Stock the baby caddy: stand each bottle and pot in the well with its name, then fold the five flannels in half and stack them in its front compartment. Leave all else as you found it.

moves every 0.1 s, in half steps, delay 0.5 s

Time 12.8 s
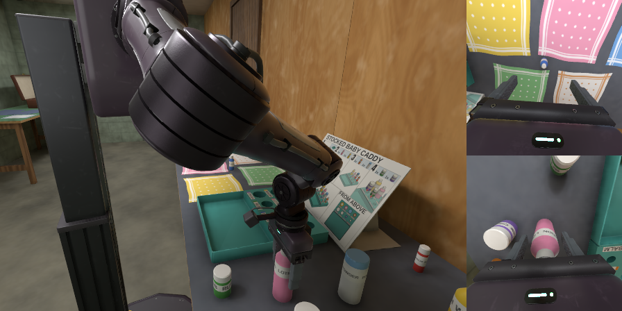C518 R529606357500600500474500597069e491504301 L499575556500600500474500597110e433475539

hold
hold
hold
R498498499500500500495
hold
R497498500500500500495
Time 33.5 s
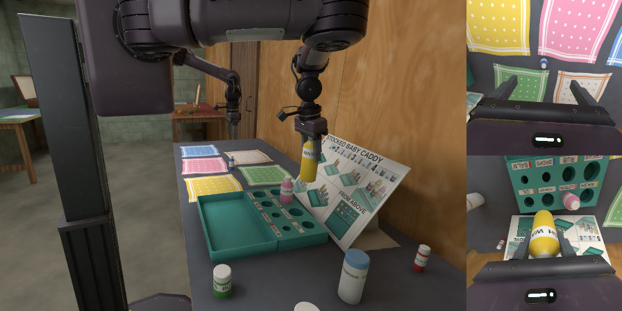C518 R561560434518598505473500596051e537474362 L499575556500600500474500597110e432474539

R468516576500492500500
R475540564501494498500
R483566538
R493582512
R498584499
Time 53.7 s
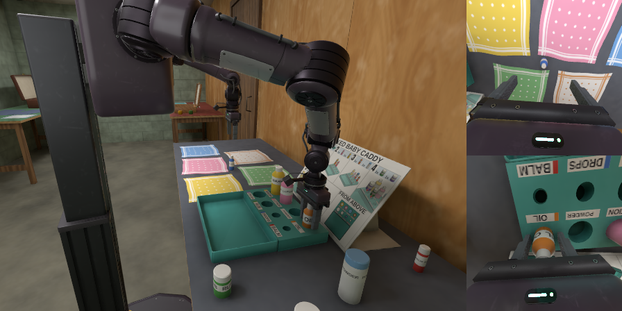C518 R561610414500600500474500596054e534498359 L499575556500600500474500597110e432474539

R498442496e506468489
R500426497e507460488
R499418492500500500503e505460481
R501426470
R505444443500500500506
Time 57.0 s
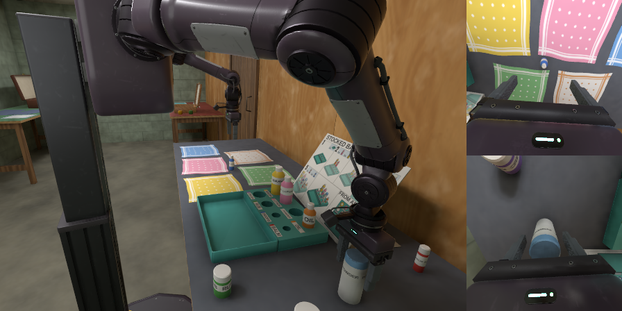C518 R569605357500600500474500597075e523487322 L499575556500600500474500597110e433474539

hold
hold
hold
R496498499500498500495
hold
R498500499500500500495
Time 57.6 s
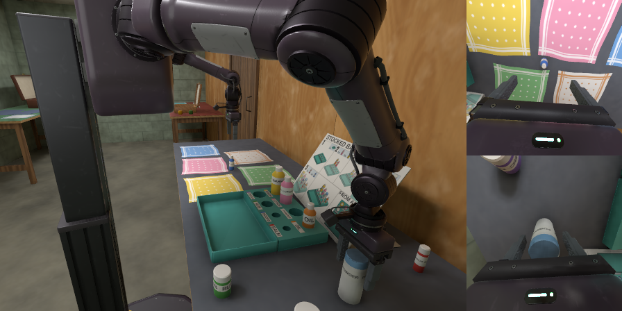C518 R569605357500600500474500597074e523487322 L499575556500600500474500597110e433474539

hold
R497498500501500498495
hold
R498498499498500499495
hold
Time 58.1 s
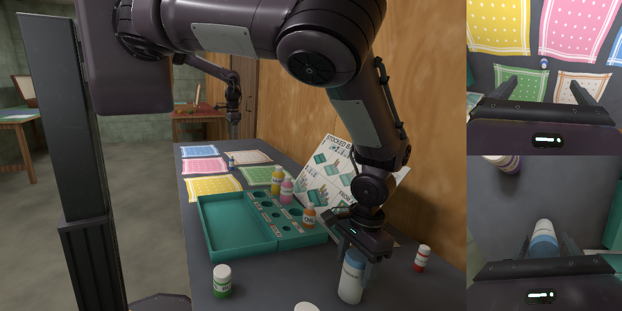C518 R569605357499600500474500596060e523487322 L499575555500600500474500597110e433473539

R497498500500500500495
hold
hold
hold
R497498500500500500495
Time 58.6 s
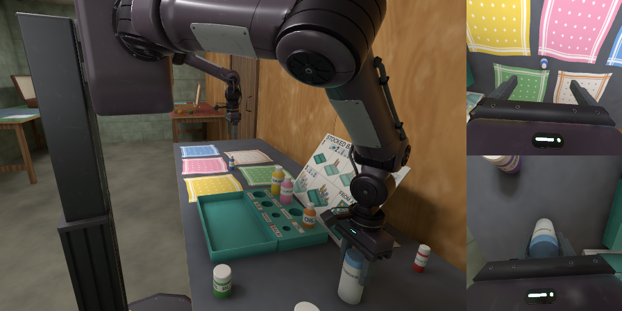C518 R569605357500600500474500596050e523487322 L499575555500600500474500597110e433473539

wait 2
R498486499
R498472499
R498456499
R497442500
R497426500
R497414500
R497408500
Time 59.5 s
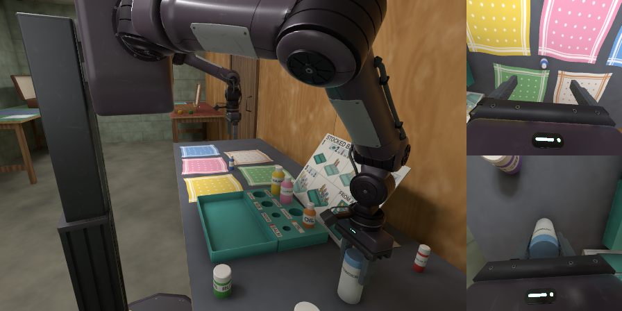C518 R569603357500600500474500596049e522486321 L499575556500600500474500597110e433473539

R498406503
R495418526
R489436553e518482519 Le507502498
R485464577e530486536
R484488592e542492551
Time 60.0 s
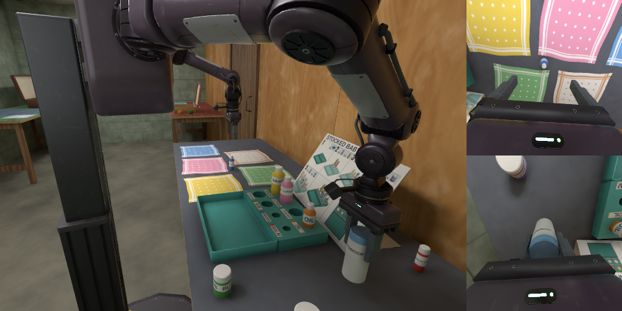C518 R569584357501600500474500596049e517480314 L499575555500600500474500597110e433473539

R483498596
R481498595
R480498594
R481498595
R481498595e537492575
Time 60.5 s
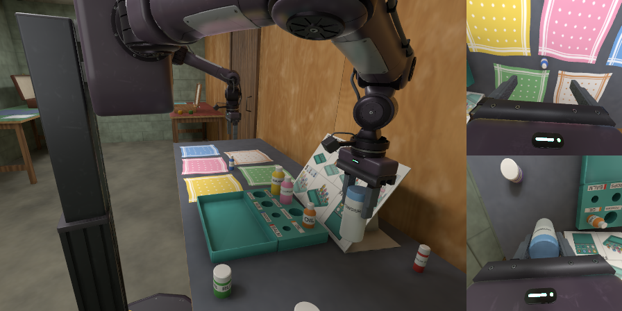C518 R567568370500600500474500596049e521476319 L499575555500600500474500597110e433474539

R484498594e534482583
R484498594e528494584
R482498593e523502584
R481498592e517502588
R482502590
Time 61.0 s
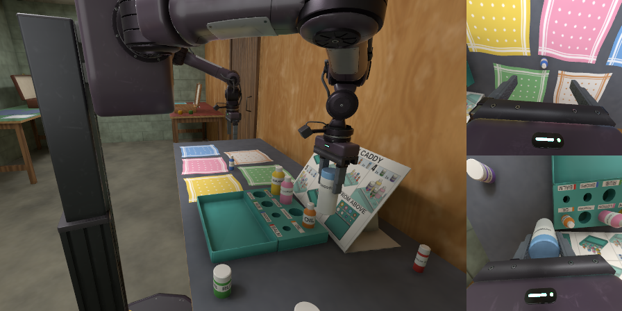C518 R562568396500600499474501596049e531476336 L499575555500600500474500597110e433474539

R484530572
R489558550
R494574523
R499576504
R499568494
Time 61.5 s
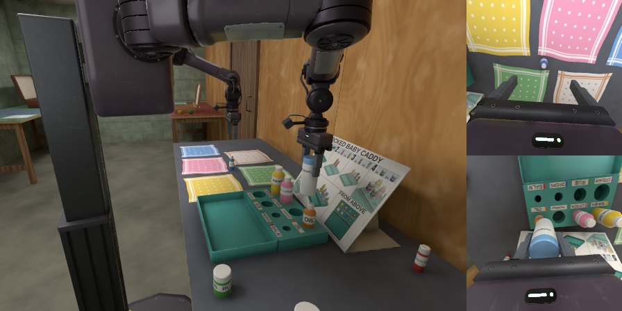C518 R558568423500600499474501596049e537475359 L499575556500600500474500597110e433473539

R499552494
R498536496
R497522498
R498510496
R500502497
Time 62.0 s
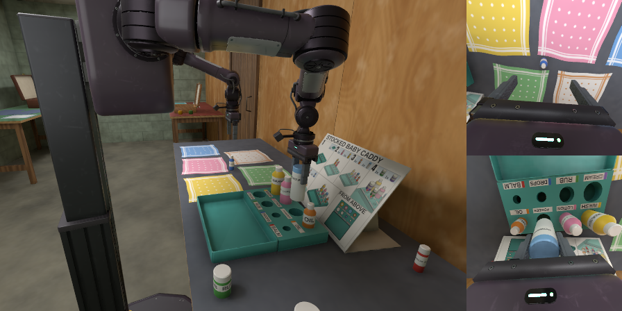C518 R556586433500600499474501596049e536486369 L499575556500600500474500597110e433474539

hold
hold
hold
hold
R498496496
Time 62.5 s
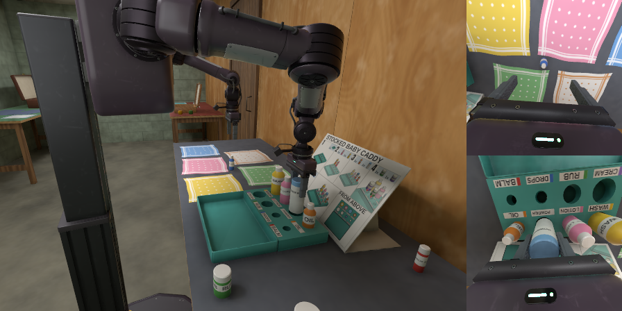C518 R556594433500600500474500596049e536489370 L499575556500600500474500597110e433474539

R499496494
hold
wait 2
R500500497
R500502497
R498504496
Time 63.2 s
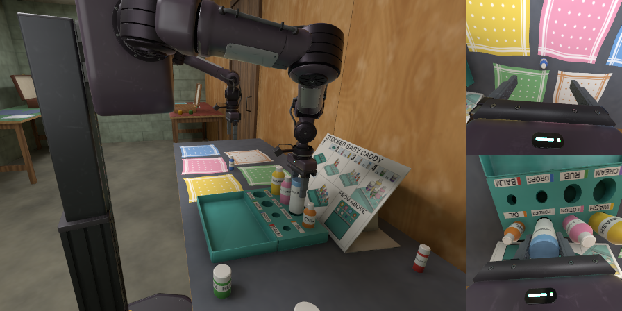C518 R556594432500600500474500596049e536489370 L499575556500600500474500597110e433474539

R497504498
R497504498
R500506497
R500506497
R498506496
R498508496
R498512496
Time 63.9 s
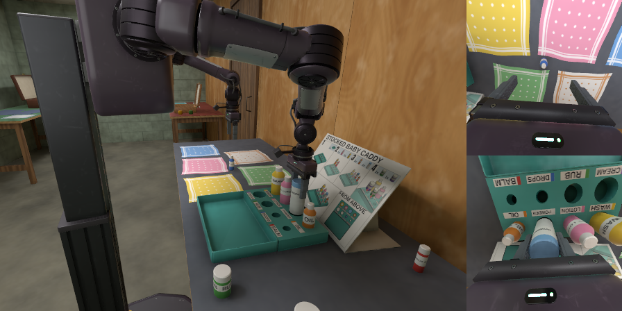C518 R556595432500600500474500596049e536490370 L499575556500600500474500597110e433474539

R498514496
R500516497
R500516497
R497518498
R497516498
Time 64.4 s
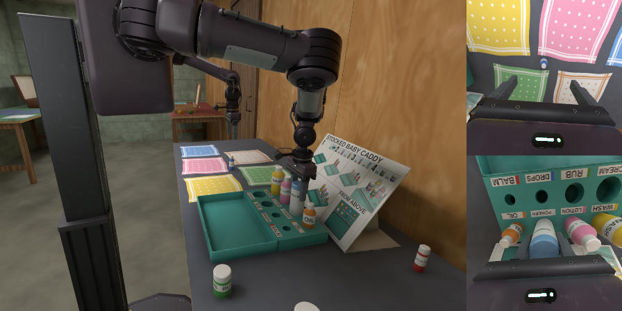C518 R556597432500600500474500596049e535492371 L499575556500600500474500597110e433474539

R500512497
R500506497
hold
hold
R500502497500500500512
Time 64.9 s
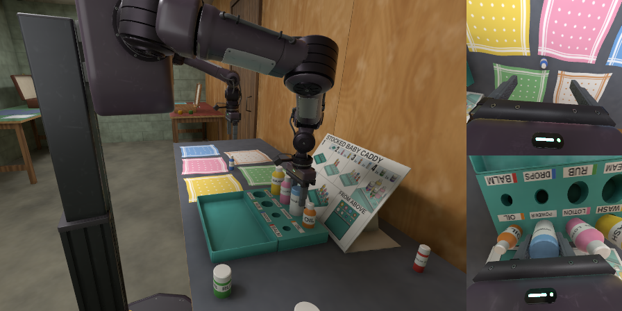C518 R556603432500600499474500596049e535495372 L499575556500600500474500597110e433474539

hold
hold
hold
hold
R497498498
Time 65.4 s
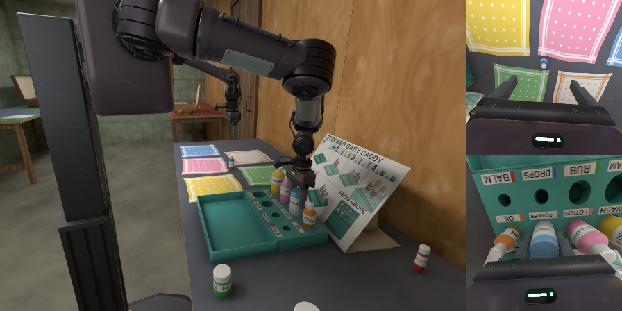C518 R556604432500600500474500596049e534495373 L499575556500600500474500597110e433474539

hold
hold
hold
R500498497
hold
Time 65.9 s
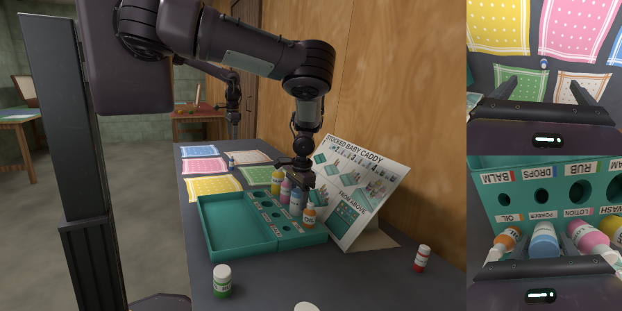C518 R556604432500600499474501596061e534495373 L499575556500600500474500597110e433474539

R500492497
R498482499
R497466498
R498454496
R500440497
R498426496e509460492
R487428484
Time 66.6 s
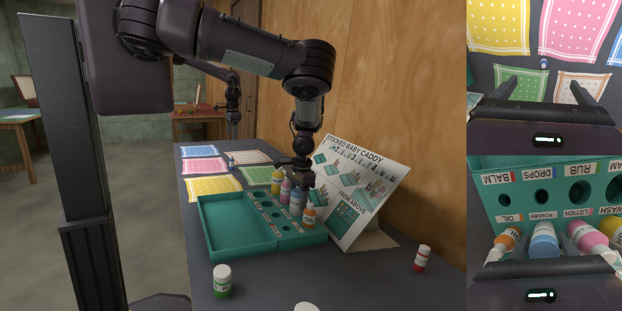C518 R556603432500600499474501596061e535494372 L499575556500600500474500597110e433474539

R470446464
R452472444500500500503
R445496431
R440510427
R439514429e487504439
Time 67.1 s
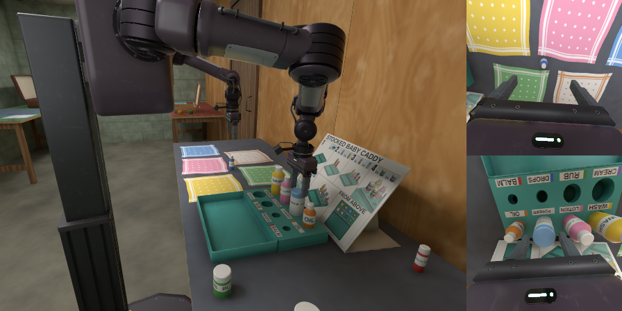C518 R556588432501600500474500596061e537485366 L499575556500600500474500597110e433474539

R439514429499500502504e486496440
R439514429
R439514429
R439514426
R437514428502500501500
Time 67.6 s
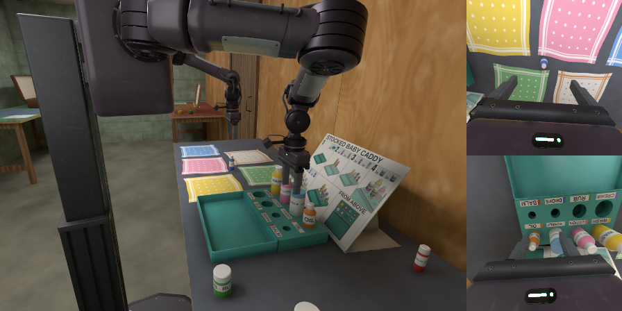C518 R542584416501600500474500596063e535484347 L499575556500600500474500597110e433474539

R439514429
R440514427500500500503
R439514429e458496441
R439514429500500500504e452492442
R439514429
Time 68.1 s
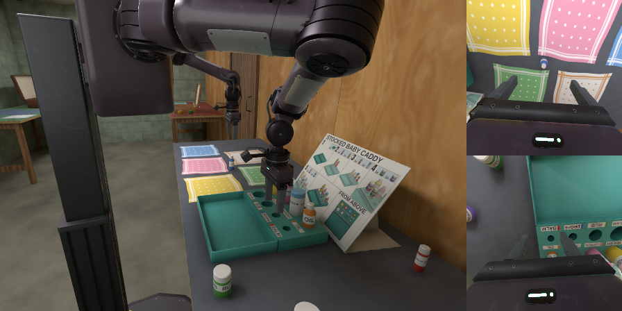C518 R526588396500600499474501596065e527485328 L499575556500600500474500597110e433474539

R439514429
R439514429
R442520434
R451532443
R467542461
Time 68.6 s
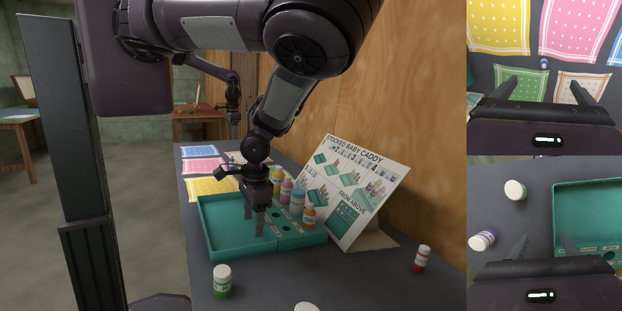C518 R509592377500600500474500596069e513484310 L499575556500600500474500597110e433474539

R486546482
R498546496
R499544502
R497536500e522522517
R498526499e508520509
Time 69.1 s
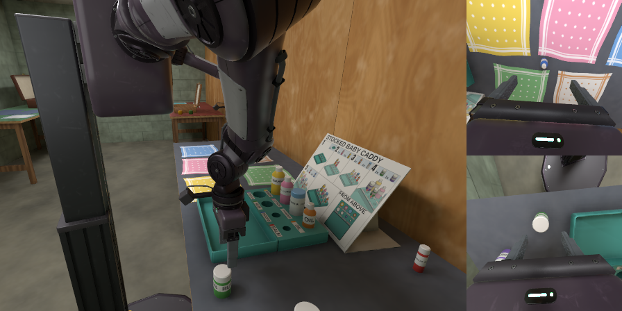C518 R495599359500600500474500596069e498482299 L499574555500600500474500597110e433474539

R497516498e509510507
Re506504505
hold
R497500500
hold
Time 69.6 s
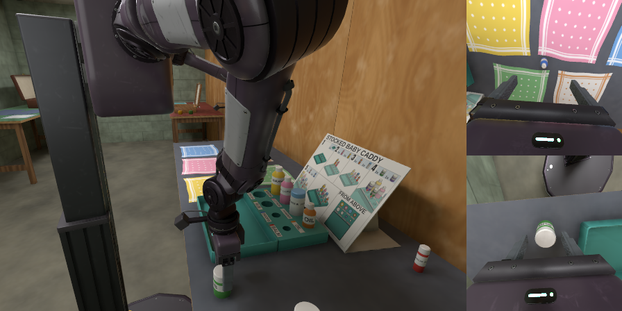C518 R494610358500600500473500596069e504487303 L499575556500600500474500597110e433474539

R498498499500500500495
R498498499
hold
R498500499500500500495
R498500499
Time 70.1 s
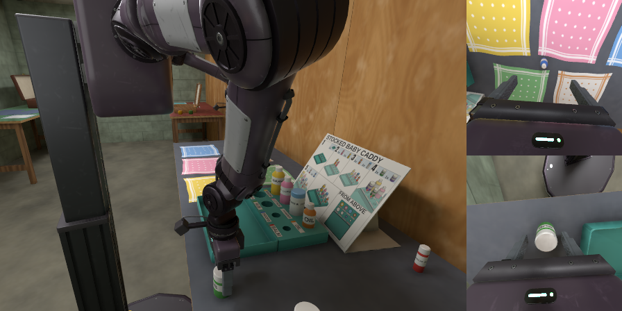C518 R494612358500600500474500596069e505488304 L499575556500600500474500597110e433474539

R497500500500500500495
hold
R498498499500500500495
hold
R498500499500500500495
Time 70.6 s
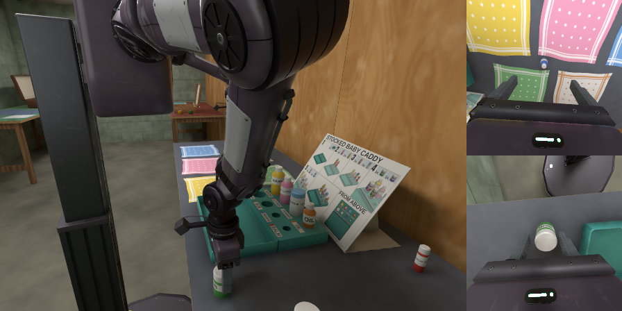C518 R494612358500600500474500596059e505488304 L499575556500600500474500597110e433474539

hold
R498500499500500500495
hold
hold
R500500497501500498495
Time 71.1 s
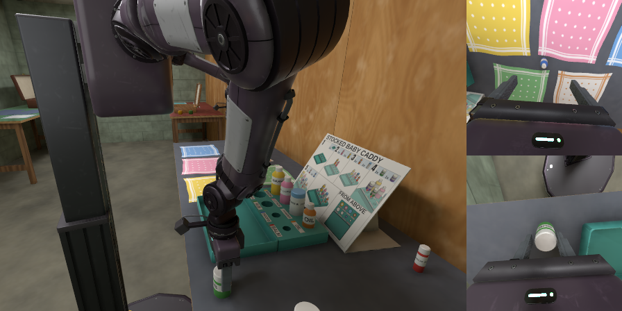C518 R494612359500600500474500596044e505488304 L499575556500600500474500597110e433474539

hold
R498500499
hold
hold
hold
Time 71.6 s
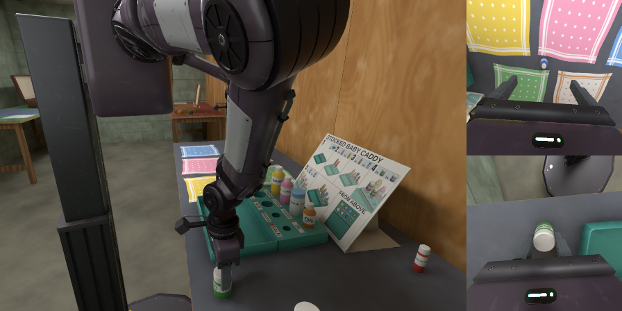C518 R494612358500600500474500596041e504488304 L499575556500600500474500597110e433474539

hold
R499502502
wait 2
R499490502
R497476500
R497462498
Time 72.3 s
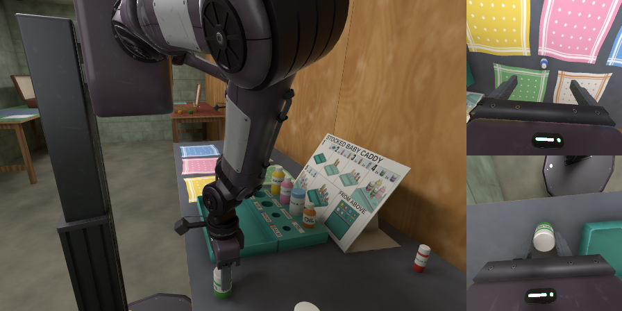C518 R494612358500600500474500596041e505488304 L499575556500600500474500597110e433474539

R498448499
R503434505
R506432518
R518454545
R531478570
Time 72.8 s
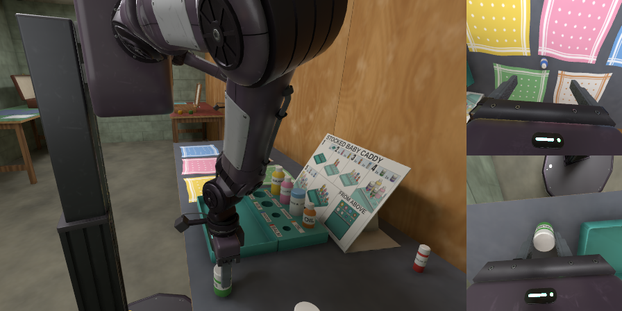C518 R494608359500600500474500596041e501485302 L499575556500600500474500597110e433474539

R538494584
R539498587
R537498585e582528590
R534498583
R534498583
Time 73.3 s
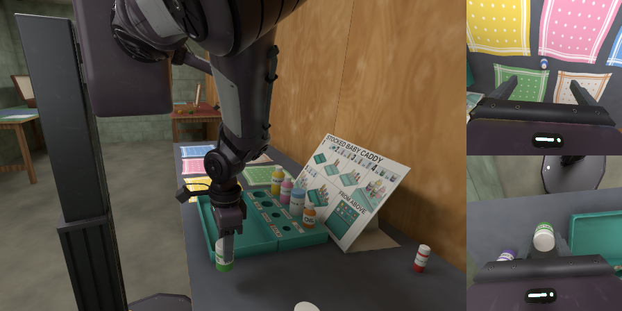C518 R497594366501600500474500596041e504484303 L498574555500600500474500597110e433474539

R535498584
R537500583
R537500583
R538498584
R538498584e523504587
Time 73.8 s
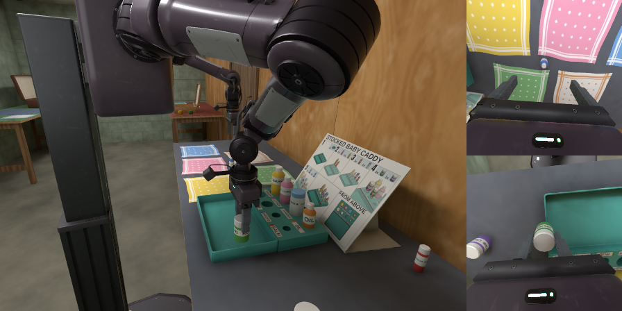C518 R508593389500600500474500596041e524492326 L499575556500600500474500597110e433474539

R537498583
R537498583
R537498583
R535498581
R533500574
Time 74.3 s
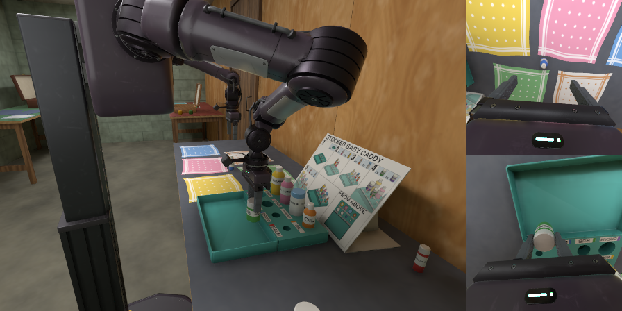C518 R518594413500600500474500596041e533496349 L499575556500600500474500597110e433474539

R529504564
R521518545e492504555
R511530524
R505528509
R500520500
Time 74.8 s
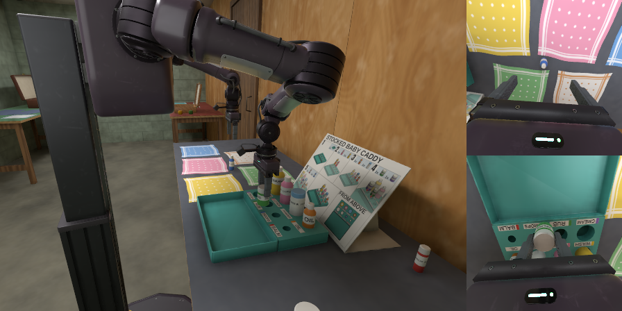C518 R528594437500600500474500596041e534498370 L499575556500600500474500597110e433474539

R498510496
hold
hold
hold
hold
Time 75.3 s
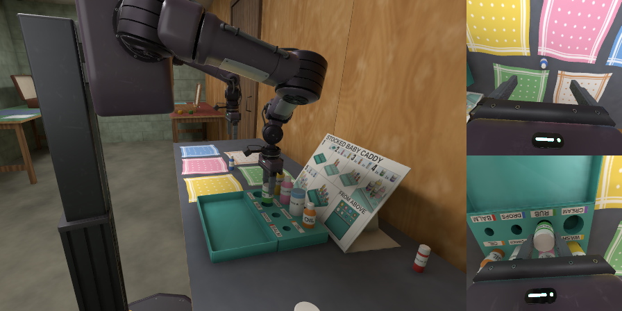C518 R533600446500600500474500596041e532500379 L499575556500600500474500597110e433474539

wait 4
R500500497
R500504497
R498506496
R498506496
R500506497
R498508499
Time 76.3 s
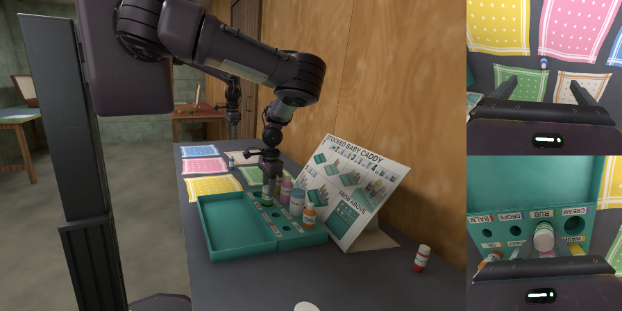C518 R533601446500600500474500596041e532500379 L499575556500600500474500597110e433474539

R500510497
R500514497
R500518497500500500500
R497520498
R497518498
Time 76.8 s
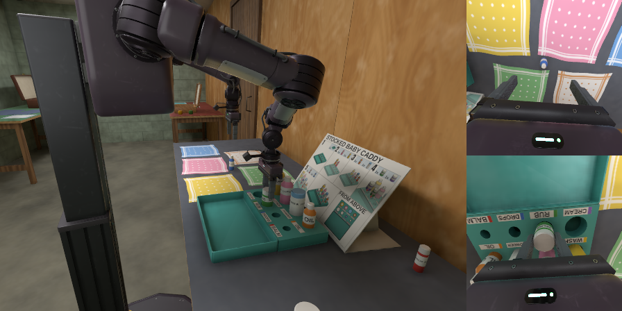C518 R533603446500600500474500596041e532501379 L499575556500600500474500597110e433474539

R498516499
R500514497
R498508496
hold
R500500497
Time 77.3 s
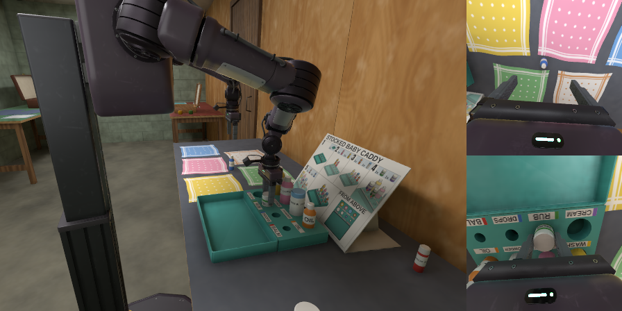C518 R533609446500600500474500596041e530504380 L499575556500600500474500597110e433474539

hold
R500500497500500500517
hold
hold
hold
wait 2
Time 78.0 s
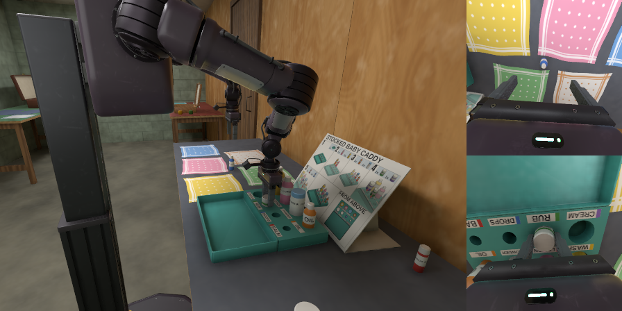C518 R533611446500600500474500596041e530505381 L499575556500600500474500597110e433474539

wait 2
R500486497
R500472497
R500458497
R497448495e512472494
R498438486e515464484
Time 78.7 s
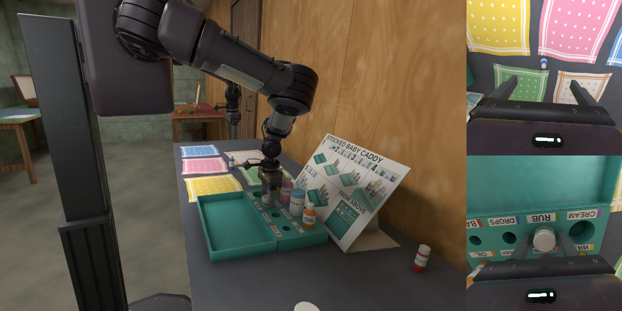C518 R533611446500600500474500596058e530505381 L499575556500600500474500597110e433474539

R499436469
R499456440
R500482416500500500503
R500496403
R500500400500500500505
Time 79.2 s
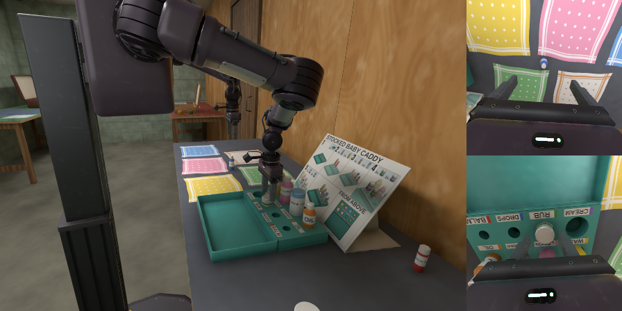C518 R533601445500600500474500596058e533499377 L499575556500600500474500597110e433474539

R500502403e492488417
R500500406499500502507e488482419
R500498406e482482420
R502500404e475486419
R501500402500500500500e467484416
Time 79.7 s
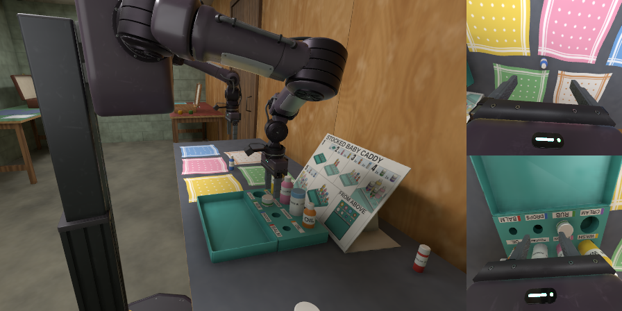C518 R533593426501600500474500596058e534495355 L499575556500600500474500597110e433474539

R500500403500500500503e464480420
R499498405
R500498406
R500500406
R500500406500500500503
